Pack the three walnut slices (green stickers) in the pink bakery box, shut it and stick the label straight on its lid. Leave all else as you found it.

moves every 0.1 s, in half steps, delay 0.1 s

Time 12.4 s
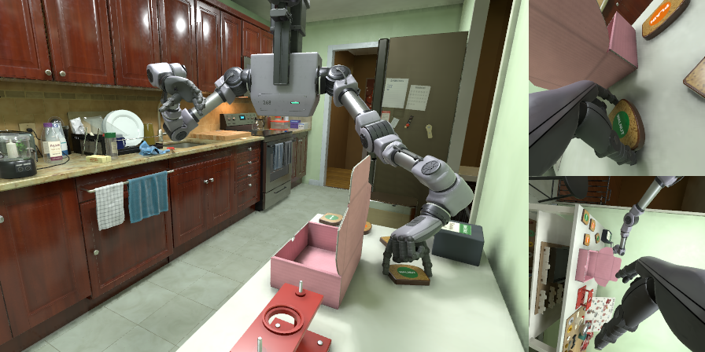C514 R435506481505553415600500506096t515488623i526605624m505606625r484606622l460602603e401529580 L588597406497594466600504504057t515503625i525404626m505457571r489460563l473462557e595526494

Lm500500497r500500497l500500498
Lt501492501i499508501m500500497l500500498
Lm500500497r500500497l500500498
L500482500m500500497l500500498
L500458500
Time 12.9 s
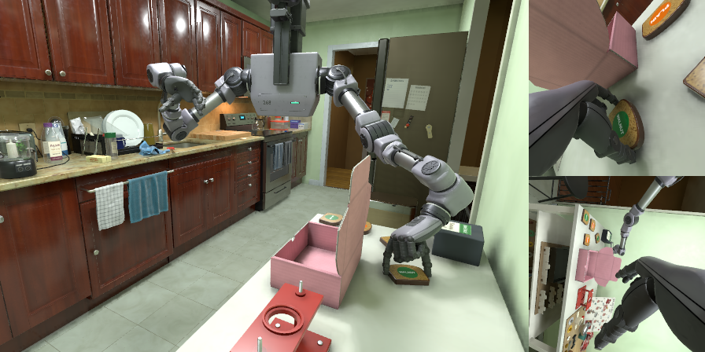C514 R435506481505553415600500506096t515488623i526605624m505606625r484606622l460602603e401529580 L588597406497594466600504504056t515502625i525405626m505457568r489460560l473462555e596527495

L506434511m500500497r500499497l500499498
L512418528500498500500
L526434560500496500500
L539464591499494501500m500499498r500499499l500499498
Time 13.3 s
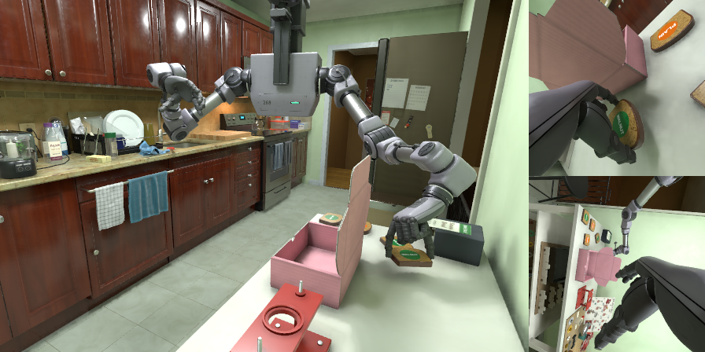C514 R435506481505553415600500506096t515488623i526605624m505606625r484606622l460602603e401529580 L590582410498594465600504505056t515502625i525405626m505456565r488459557l473462553e608535507

L545482610500492503500
L545486613501492501500
L532486606501490501500
L518486607500488503500
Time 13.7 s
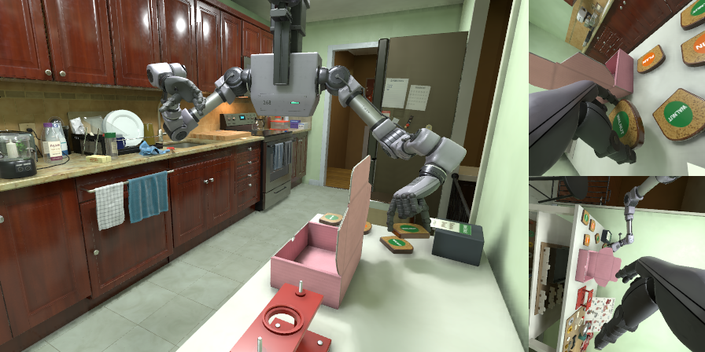C514 R435506481505553415600500506096t515488623i526605624m505606625r484606622l460602603e401529580 L599577433501594465599503511057t515502625i525405626m505455563r488458556l472461551e637529533

L484486600501484501500
L439486583501478501500
L406488566500474503500
L396488556500472503500
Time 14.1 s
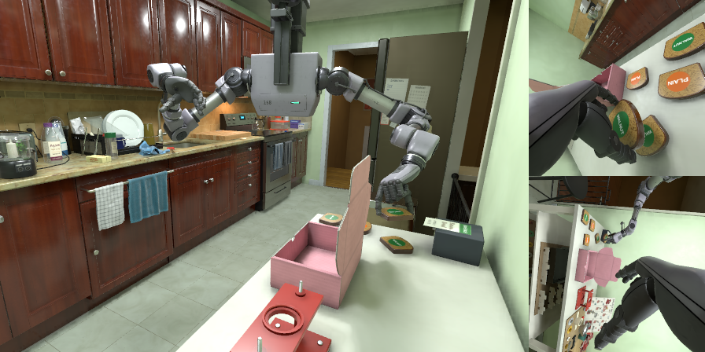C514 R435506481505553415600500506096t515488623i526605624m505606625r484606622l460602603e401529580 L592574454506594466597503525057t515502625i525405626m505455563r488458556l472461551e648519547

L402488537499472501500
L411488510497476500500
L416490490500478500500
L421494459501480499500
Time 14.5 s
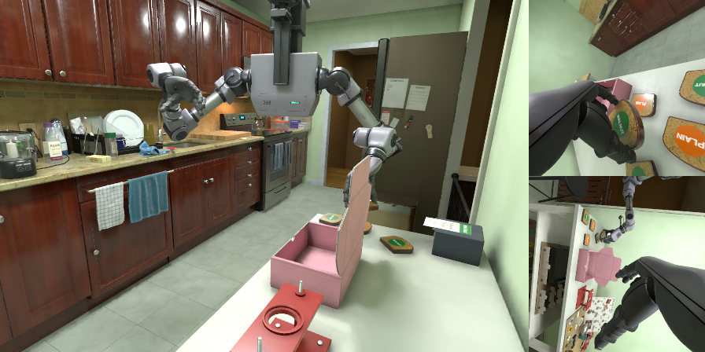C514 R435506481505553415600500506096t515488623i526605624m505606625r484606622l460602603e401529580 L571572460511594467590505544057t515502625i525405626m505455563r488458556l472461551e615553555

L425496425501484499500
L429496404500488500500
L433498399499488499500
L434500400500488497500
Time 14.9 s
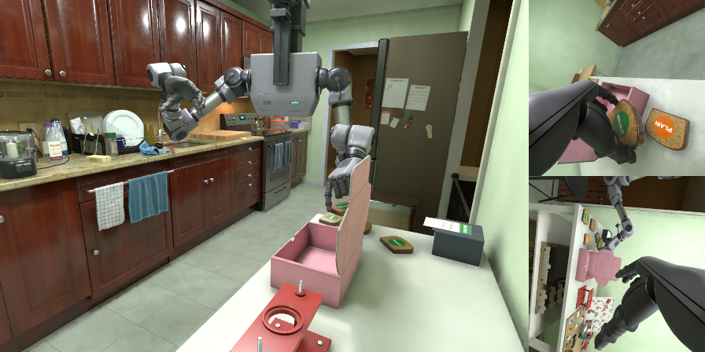C514 R435506481505553415600500506096t515488623i526605624m505606625r484606622l460602603e401529580 L557571446514594469584505554057t515502625i525405626m505455563r488458556l472461551e584560543

L434498398499488499500
L435496396499488499500
L440498403499488499500
L452500420499490499500
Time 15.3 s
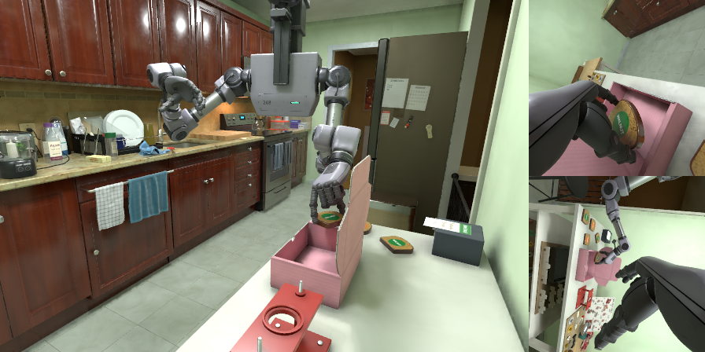C514 R435506481505553415600500506096t515488623i526605624m505606625r484606622l460602603e401529580 L542571425518594472579504562057t515502625i525405626m505455563r488458556l472461551e562554526

L467500442497492500500
L482502467
hold
hold
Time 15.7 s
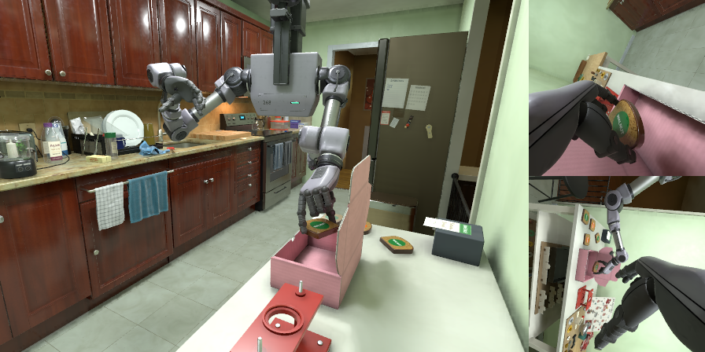C514 R435506481505553415600500506096t515488623i526605624m505606625r484606622l460602603e401529580 L534570412519594472575504566057t515502625i525405626m505455563r488458556l472461551e554546516

hold
L501500499
hold
hold
L501500499
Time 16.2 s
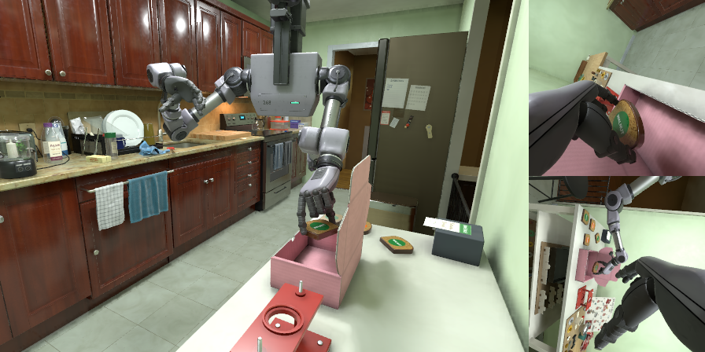C514 R435506481505553415600500506096t515488623i526605624m505606625r484606622l460602603e401529580 L534571411519594472575505566057t515502625i525405626m505455563r488458556l472461551e554546516

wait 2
L510520495
L519542491
L525562491
L524574492
